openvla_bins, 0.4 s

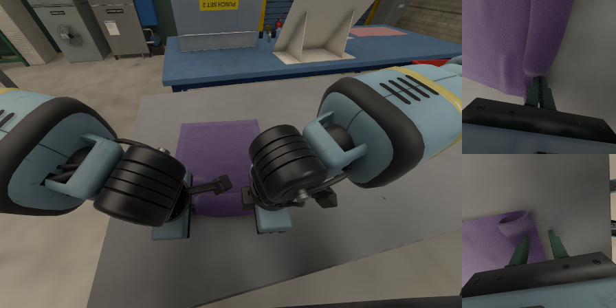R 63 130 369, 0 57 82, 7 82 -57, 38. L -96 125 370, -1 43 90, 4 90 -43, 5. Base. Head -3 48. Camera 380, 0 -67 -74

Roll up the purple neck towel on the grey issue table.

128 128 129 127 128 128 70 128 128 128 128 128 128 7 128 128 128 128 128
